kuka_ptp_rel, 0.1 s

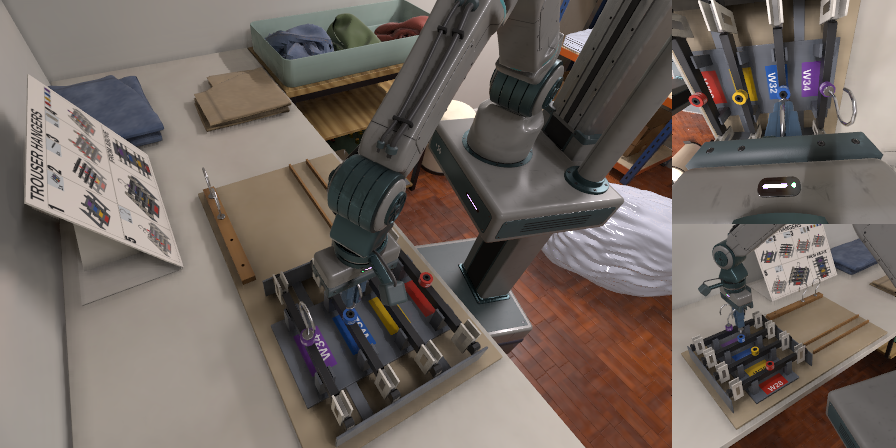R joints -35 39 6 90 -5 51 -65, 503 351 147, 0 -1 -100, 95 30 0, 4. Torso joints 521. Base. Camera 602 630 647, -16 -64 -75, -98 20 4

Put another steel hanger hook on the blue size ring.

PTP_REL {A1 -0.12, A2 -0.11, A3 -0.01, A4 0.34, A5 -0.05, A6 -0.27, A7 0.16}
GRIP(0.0)
